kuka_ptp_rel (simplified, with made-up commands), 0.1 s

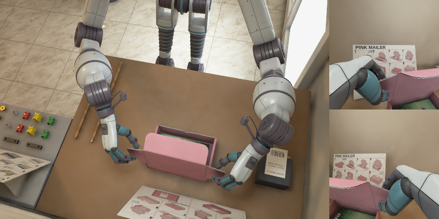R joints 45 19 -32 99 32 -64 51, 768 30 992, 6 59 -81, 100 -4 5, 26, tips 22 34 153, 30 80 154, 6 80 154. L joints 35 30 4 91 58 -71 13, 764 352 994, 9 -59 -80, -100 -6 -7, 23, tips 22 -35 153, 30 -81 154, 6 -78 155. Torso joints 544. Base. Camera 1055 334 2087, -40 -19 -90, -28 96 -8

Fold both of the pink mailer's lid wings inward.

R: GRIP(20.5)
R: SET_thumb({thumb_x 0.1, thumb_y 2.0, thumb_z 0.1})
R: SET_index({index_x 0.0, index_y -1.4, index_z 0.0})
R: SET_middle({middle_x 0.0, middle_y -1.3, middle_z 0.0})
L: GRIP(16.4)
L: SET_thumb({thumb_x 0.0, thumb_y -2.1, thumb_z 0.0})
L: SET_index({index_x 0.0, index_y 1.0, index_z 0.0})
L: SET_middle({middle_x 0.0, middle_y 1.6, middle_z 0.0})
